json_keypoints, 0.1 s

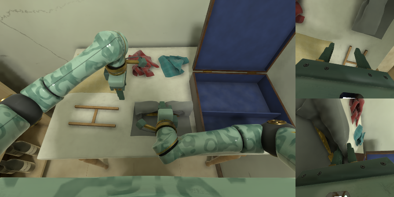R 416 -59 51, 89 0 -46, 46 0 89, 15. L 463 101 101, 0 0 -100, -100 0 0, 60. Base. Head 0 58. Camera 133 0 566, 53 0 -85, 0 -100 0
{"right": {"points": [308.9, -58.5, 105.5, 407.7, -58.7, 35.1, 423.7, -58.8, 66.2]}, "left": {"points": [462.6, 100.4, 221.1, 423.0, 101.1, 101.0, 502.9, 100.8, 101.3]}, "base": [0.0, 0.0, 0.000], "head": [0.001, 1.013]}

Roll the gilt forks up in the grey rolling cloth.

{"right": {"points": [318.7, -58.4, 115.8, 408.9, -58.7, 35.1, 427.1, -58.8, 61.8]}}
